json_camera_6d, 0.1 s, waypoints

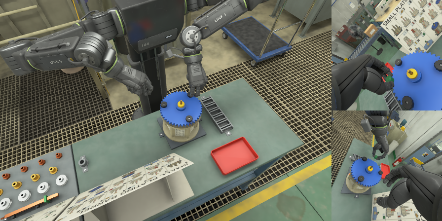R -88 -65 647, 4 55 84, 99 7 -9, 34, tips 13 16 105, 20 63 105, 6 62 105, -8 34 55, -18 33 50. L 104 -71 746, 6 56 83, -23 -80 56, 8, tips 13 -28 104, 20 -50 105, 5 -49 105, -8 -36 47, -18 -35 43. Base. Camera 824, -6 -56 -82
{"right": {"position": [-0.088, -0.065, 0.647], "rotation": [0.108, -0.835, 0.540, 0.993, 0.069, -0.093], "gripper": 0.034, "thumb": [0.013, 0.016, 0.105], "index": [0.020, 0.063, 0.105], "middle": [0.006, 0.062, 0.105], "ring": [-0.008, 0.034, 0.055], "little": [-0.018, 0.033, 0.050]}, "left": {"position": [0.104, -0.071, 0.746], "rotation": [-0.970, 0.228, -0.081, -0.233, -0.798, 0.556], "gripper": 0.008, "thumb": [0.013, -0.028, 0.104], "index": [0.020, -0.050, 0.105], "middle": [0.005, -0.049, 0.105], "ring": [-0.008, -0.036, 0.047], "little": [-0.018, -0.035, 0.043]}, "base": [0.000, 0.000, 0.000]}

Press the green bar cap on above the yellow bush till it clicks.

{"right": {"position": [-0.088, -0.065, 0.647], "rotation": [0.108, -0.832, 0.544, 0.993, 0.065, -0.099], "gripper": 0.034, "thumb": [0.013, 0.015, 0.105], "index": [0.020, 0.063, 0.106], "middle": [0.006, 0.063, 0.106], "ring": [-0.008, 0.034, 0.055], "little": [-0.017, 0.033, 0.050]}, "left": {"position": [0.071, -0.068, 0.732], "rotation": [-0.969, 0.229, -0.088, -0.238, -0.791, 0.563], "gripper": 0.000, "thumb": [0.013, -0.036, 0.102], "index": [0.020, -0.046, 0.103], "middle": [0.005, -0.045, 0.103], "ring": [-0.009, -0.036, 0.047], "little": [-0.017, -0.034, 0.044]}, "base": [0.000, 0.000, 0.000]}
